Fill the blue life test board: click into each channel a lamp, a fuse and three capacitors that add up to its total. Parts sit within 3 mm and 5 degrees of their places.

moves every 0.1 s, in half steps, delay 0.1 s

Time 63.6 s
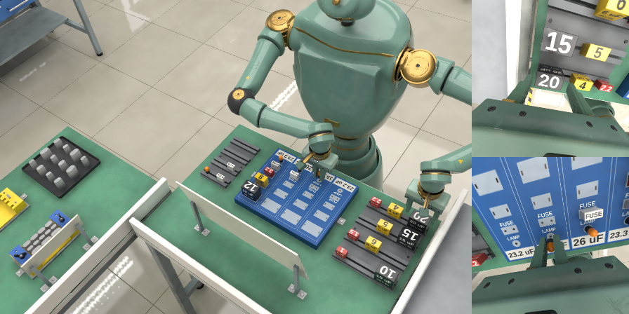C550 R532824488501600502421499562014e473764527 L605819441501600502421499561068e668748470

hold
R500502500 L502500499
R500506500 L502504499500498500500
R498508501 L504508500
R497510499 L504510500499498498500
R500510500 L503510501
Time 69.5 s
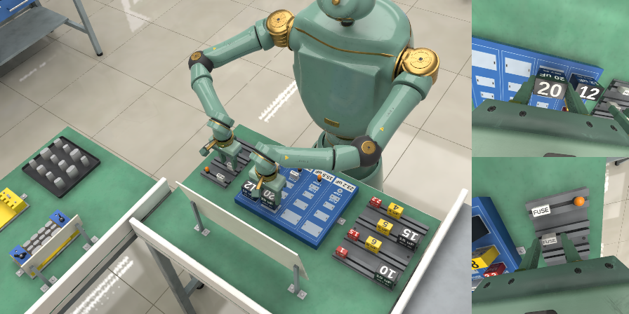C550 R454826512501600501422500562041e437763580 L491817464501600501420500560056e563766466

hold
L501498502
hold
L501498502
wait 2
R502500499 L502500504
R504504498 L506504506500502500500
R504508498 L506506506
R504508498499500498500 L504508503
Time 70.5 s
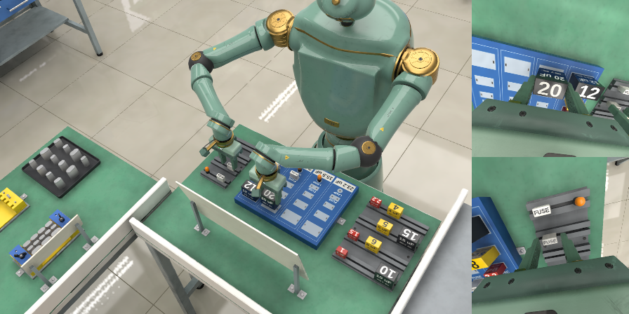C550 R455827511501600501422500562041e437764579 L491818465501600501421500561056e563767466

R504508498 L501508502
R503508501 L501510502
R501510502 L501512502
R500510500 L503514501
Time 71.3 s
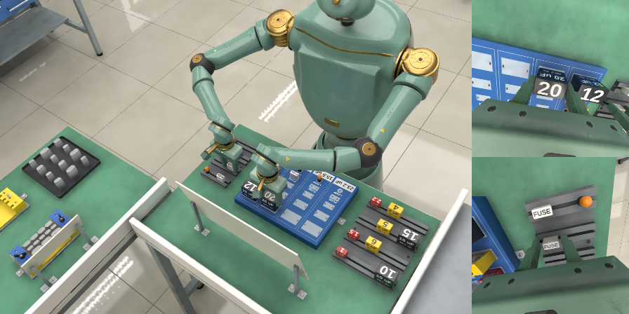C550 R455831511501600501422500562041e438766579 L491821465500600500421500561056e563769466

R502508499 L504520503
L504520503
R500500500
hold
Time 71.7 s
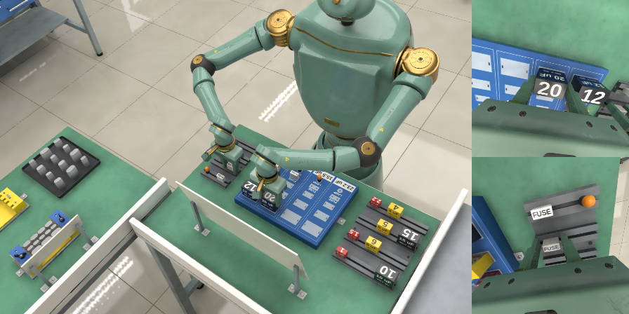C550 R455832511501600501422500562041e438767579 L491821465501600500421501561056e563769467

hold
R499498498500500500460 L504510503
L501504502500502500511
R500498500 L501502502
hold
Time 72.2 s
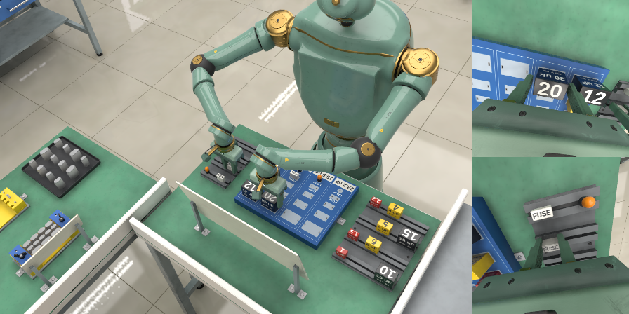C550 R455832511501600501422500562029e438767579 L491822465501600500421501562067e563769467

hold
R500498500 L503494501
R500484500 L503478501
R504466500 L503456501
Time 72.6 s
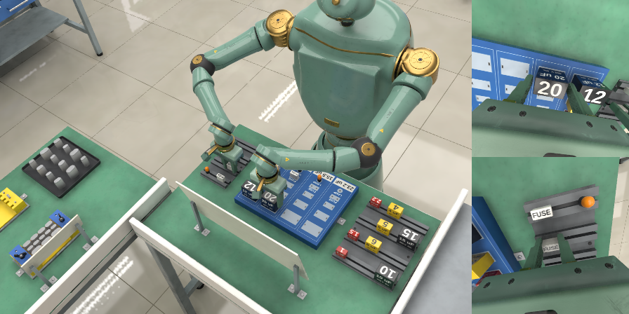C550 R455832511501600501422500562029e438767579 L491821465501600500421501562067e563769466

R521444493 L514434497
R543432482 L533426489
R572440469 L567452478
R595458461 L598490466
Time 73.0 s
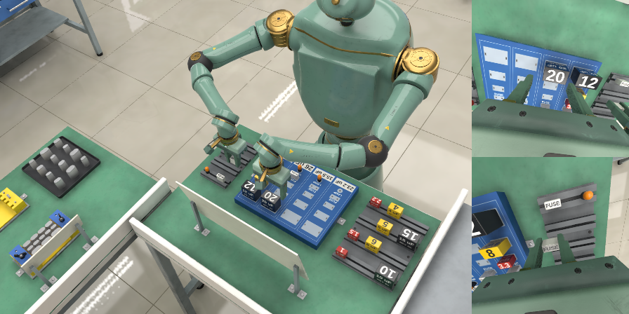C550 R461820508501600500422501562029e437761577 L496808464500600500421500562067e566763462

R610476455 L620514462e613522449
R612488455 L628520460502500499485e623524458
R613492456500500500500 L631522458e630520468
R612492455 L631522458e629516479
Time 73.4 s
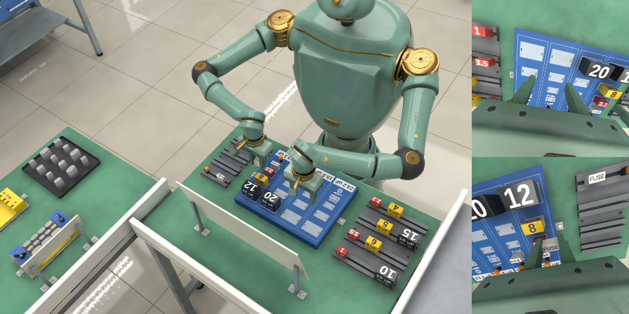C550 R484816499501600502422500562029e442759559 L521810456500600500421500562052e589765451

R612492455 L634522459e631514492
R612494455e567502417 L634524458e631510503
R613496456e575502420 L633524457501498497500e629504513
R611502457e579504427 L633524457e625498522
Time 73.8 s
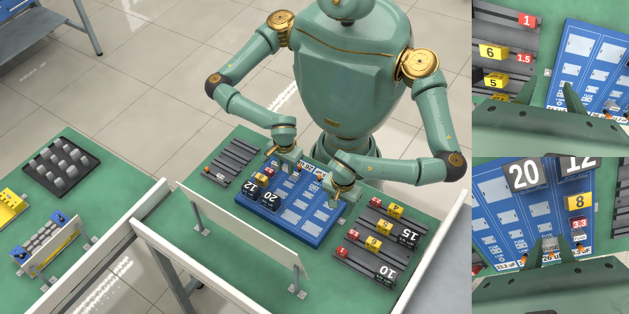C550 R508814488501600502422499562029e454758540 L548815447500600501421500562052e617768449

R593520462e574514443 L630524459
R571538472e562528463 L621524463
R541542483e539534484 L590520473
R517538493 L557518484501500497500
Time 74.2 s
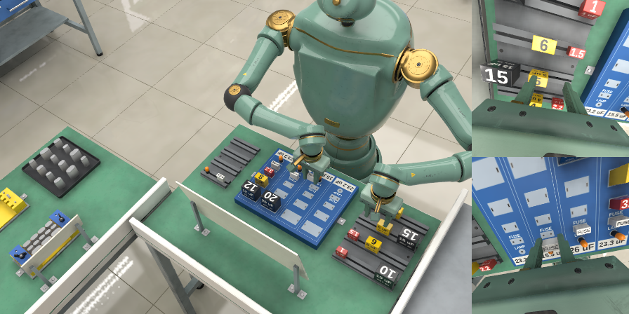C550 R526820481501600502422499562029e470760527 L575820439500600501421500561052e642767455

R502522499 L525510491
R498508501500500500500 L508504498
L503500501500500500500
hold
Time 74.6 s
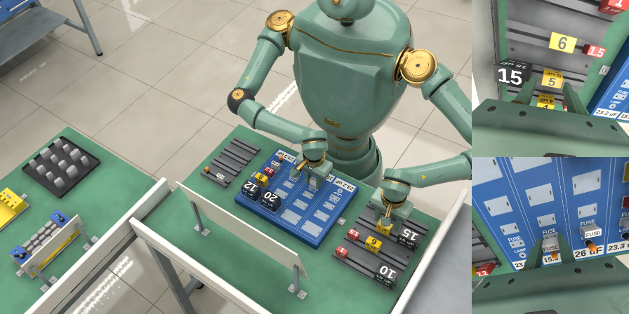C550 R527824481501600502422499562029e473764527 L580822437501600502421500561052e648766458

hold
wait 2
L498498501
hold
hold
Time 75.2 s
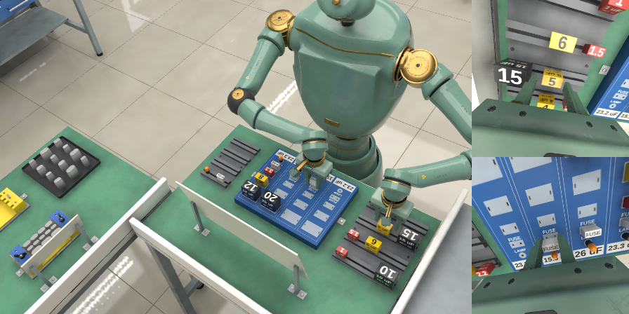C550 R527824481501600502422499562029e473764527 L579822437501600502421500561052e648766458

hold
R501502502 L499502503
R501506502 L498504505
R500508500 L498508505
R500510500 L497510504
R501510502 L499510503
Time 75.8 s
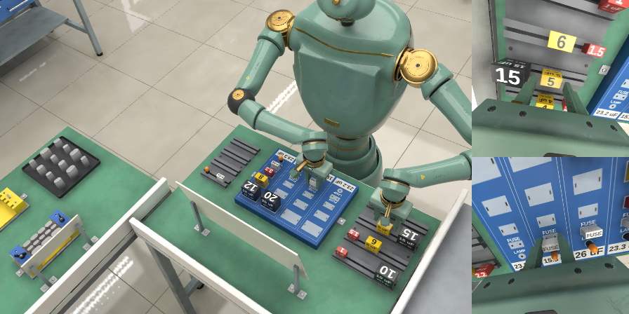C550 R527825481501600502422499562029e473765527 L579823438501600502421500561052e648766458

R501510502 L501510502
R501508502 L501510502
R500510500 L500510500
R500514500 L500512500
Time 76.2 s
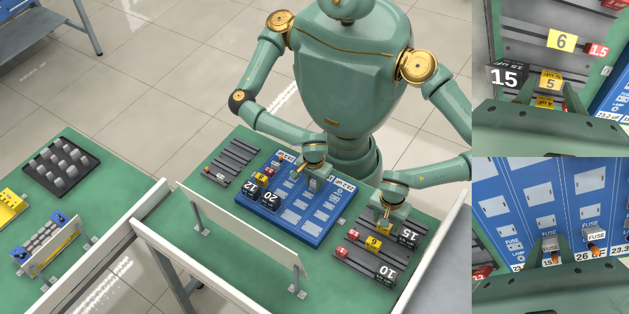C550 R527826481501600502422499562029e473766527 L579825438501600502421500561052e648767458

R500516500 L500512500
R500516500 L498510501
R500520500 L500510500
R500518500 L499508498
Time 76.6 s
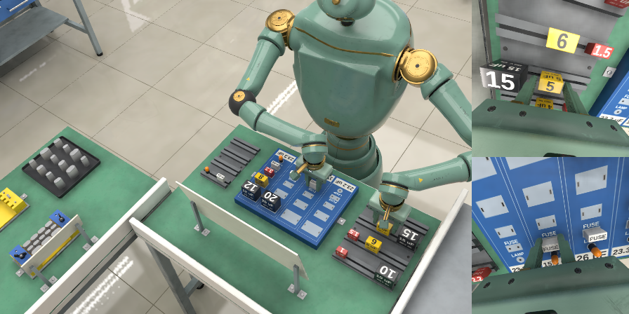C550 R527828481501600502422499562029e474767527 L579828438501600502421500561052e647768458

hold
R500514500
L500500500
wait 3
L501500497
hold
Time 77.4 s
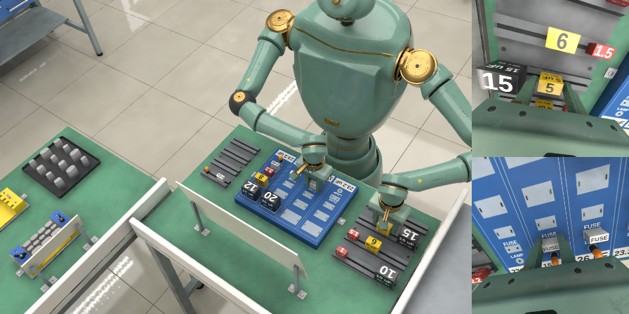C550 R527829481501600502422500562029e474767528 L579829438501600502421500561052e647769459

L501500497
hold
hold
R500508500 L500500500500500500460
R500502500500500500511 L500500500500500500460
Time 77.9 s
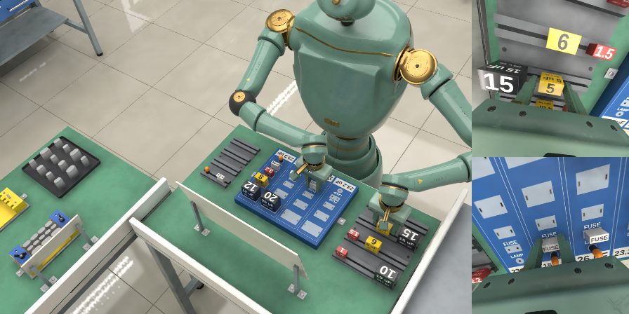C550 R527829481501600502422500562029e474767528 L579829438501600502421500561052e647769459

L502500499500500500460
L500500500500500500490
L500500500500500500490
R501496502 L500498500500500500490
